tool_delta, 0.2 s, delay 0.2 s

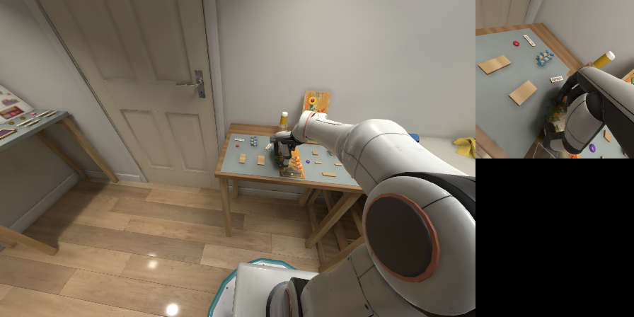R 198 528 552, 0 100 -3, -10 3 99, 35, tips 22 28 163, 21 106 164, 9 62 106, -14 57 94, -30 55 85. Base. Camera 536, 0 69 73, 100 0 0

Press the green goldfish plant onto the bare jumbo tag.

R495498501499499509501t500500499i499501501m500499500r500500500l501500500 B500500500
